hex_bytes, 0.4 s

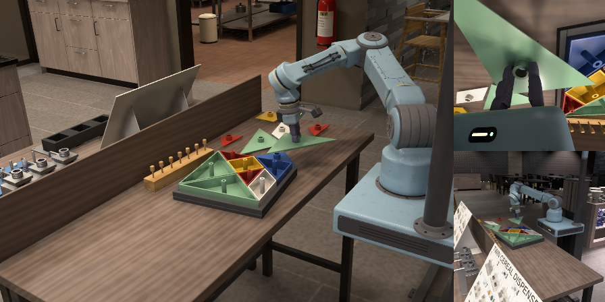R 187 630 1483, 16 98 -7, -41 0 -91, 23. Base. Camera 1530, -2 41 91, 100 4 0

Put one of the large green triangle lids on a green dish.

5FECD273376A7FBB7EFFF800800800
